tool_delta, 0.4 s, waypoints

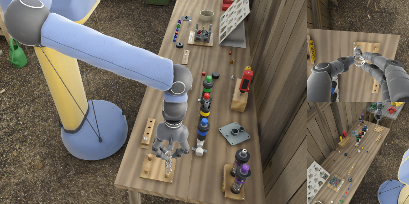R 64 840 571, -1 100 0, -98 -1 20, 18, tips 0 -20 176, 15 21 178, -15 20 178. Base. Camera 1019, 0 70 71, 100 0 0

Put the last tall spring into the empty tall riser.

R457484410499500500485t500510496i500491497m500490497 B500500500
